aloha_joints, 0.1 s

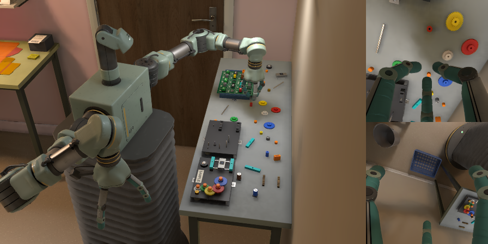R joints 170 77 -132 113 -134 164 54, 285 -443 321, 0 0 -100, 0 100 0, 142, tips 0 -82 147, 71 41 147, -71 41 147. L joints 81 79 -76 95 -131 118 30, 414 523 101, 0 0 -100, 60 80 0, 23, tips 0 19 147, 17 -10 147, -17 -10 147. Torso joints 344. Base. Camera 788 -1107 1164, -33 74 -59, 92 38 -4
[1.419, 1.381, -1.320, 1.666, -2.288, 2.063, 0.516, 0.16, 0.000, 0.019, 0.147, 0.017, -0.010, 0.147, -0.017, -0.010, 0.147, 2.969, 1.350, -2.296, 1.980, -2.342, 2.856, 0.937, 1.00, 0.000, -0.082, 0.147, 0.071, 0.041, 0.147, -0.071, 0.041, 0.147, 0.344, 0.000, 0.000, 0.000]

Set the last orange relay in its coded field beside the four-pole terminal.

[1.462, 1.241, -1.351, 1.691, -2.304, 2.090, 0.797, 0.16, 0.000, 0.020, 0.147, 0.016, -0.009, 0.147, -0.016, -0.009, 0.147, 2.969, 1.351, -2.296, 1.981, -2.342, 2.856, 0.937, 1.00, 0.000, -0.082, 0.147, 0.071, 0.041, 0.147, -0.071, 0.041, 0.147, 0.344, 0.000, 0.000, 0.000]
